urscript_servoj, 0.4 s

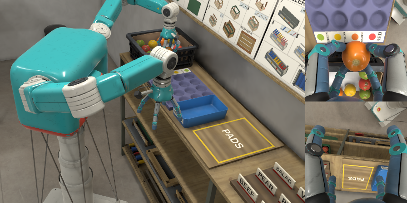R joints 111 57 -84 96 -64 92 151, 449 -178 285, 0 0 -100, 0 100 0, 126, tips 0 -73 123, 72 0 123, 0 72 123, -72 0 123. L joints 62 112 -60 114 -72 84 -78, 333 507 189, 0 0 -100, -14 -99 0, 46, tips 0 31 123, 33 0 123, 0 -29 122, -29 0 122. Torso joints 455. Base. Camera 640 -1132 1011, -18 80 -57, 97 25 4
servoj([1.9356, 0.9966, -1.4628, 1.6698, -1.1121, 1.6043, 2.6352]) # right
rq_move(0) # right
set_thumb([0.000, -0.073, 0.123]) # right
set_index([0.072, 0.000, 0.123]) # right
set_middle([0.000, 0.072, 0.123]) # right
set_ring([-0.072, 0.000, 0.123]) # right
servoj([1.0756, 1.9498, -1.0526, 1.9880, -1.2536, 1.4586, -1.3698]) # left
rq_move(161) # left
set_thumb([0.000, 0.031, 0.123]) # left
set_index([0.033, 0.000, 0.123]) # left
set_middle([0.000, -0.029, 0.122]) # left
set_ring([-0.029, 0.000, 0.122]) # left
set_torso([0.455])
set_base([0.000, 0.000, 0.0000])

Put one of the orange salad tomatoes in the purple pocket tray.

servoj([0.9756, 1.7992, -1.1011, 2.0556, -1.4120, 1.3077, -1.1972]) # left
rq_move(191) # left
set_thumb([0.000, 0.023, 0.120]) # left
set_index([0.020, -0.001, 0.119]) # left
set_middle([-0.001, -0.017, 0.118]) # left
set_ring([-0.017, -0.001, 0.118]) # left
set_base([0.000, 0.000, -0.0004])
